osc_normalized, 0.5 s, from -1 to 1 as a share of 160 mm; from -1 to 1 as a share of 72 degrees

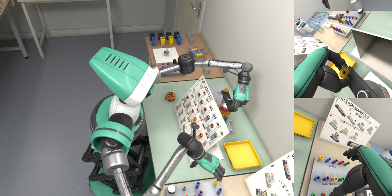R 475 -214 248, 0 0 -100, 100 0 0, 96, tips 15 -12 123, 21 106 124, 4 106 125, -13 107 122, -28 104 102. L 595 216 224, -1 0 -100, 1 100 0, 22, tips 15 -28 124, 23 -65 125, 7 -65 125, -10 -43 56, -22 -42 51. Base. Camera 336 -745 1188, -16 67 -72, 97 25 2

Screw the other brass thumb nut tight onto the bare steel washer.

[0.000, 0.000, 0.000, 0.000, 0.000, 0.000, -1.00, 0.000, 0.000, 0.000, 0.000, 0.000, 0.000, 0.000, 0.000, 0.000, 0.000, 0.000, 0.000, 0.000, 0.000, 0.000, -0.001, 0.000, 0.002, -0.002, 0.002, -0.053, 0.86, -0.001, 0.014, 0.006, 0.001, -0.009, 0.003, 0.000, -0.008, 0.004, 0.000, 0.000, 0.000, 0.000, 0.000, 0.000, 0.000, 0.000, 0.000]
